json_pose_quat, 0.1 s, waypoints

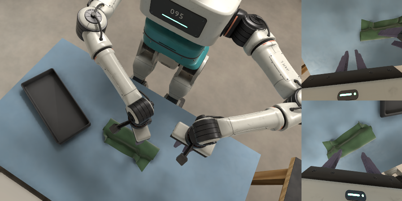R 497 65 72, 0 -1 -100, -65 -76 1, 80. L 471 245 131, -1 -1 -100, -1 -100 1, 26. Base. Camera 692 132 906, -38 -9 -92, -49 86 12
{"right": {"position": [0.497, 0.065, 0.072], "rotation": [0.004, 0.937, -0.348, 0.004], "gripper": 0.080}, "left": {"position": [0.471, 0.245, 0.131], "rotation": [0.004, 1.000, -0.003, -0.006], "gripper": 0.026}, "base": [0.000, 0.000, 0.000]}

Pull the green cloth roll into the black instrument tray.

{"right": {"rotation": [0.002, 0.713, -0.701, 0.002]}, "left": {"position": [0.412, 0.320, 0.141], "rotation": [0.001, 1.000, 0.000, -0.002]}}
